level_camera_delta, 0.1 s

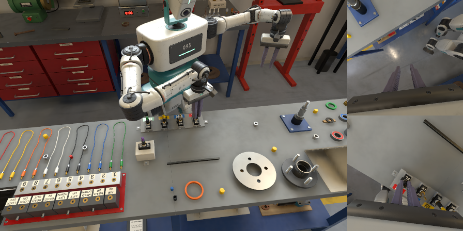R 91 738 694, 0 100 0, -86 0 -51, 13. L 495 654 986, 0 100 0, -97 0 25, 34. Base. Camera 797, -2 73 68, 100 3 0

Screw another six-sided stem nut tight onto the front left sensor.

R500501500500553500487 L500500500 B500500500
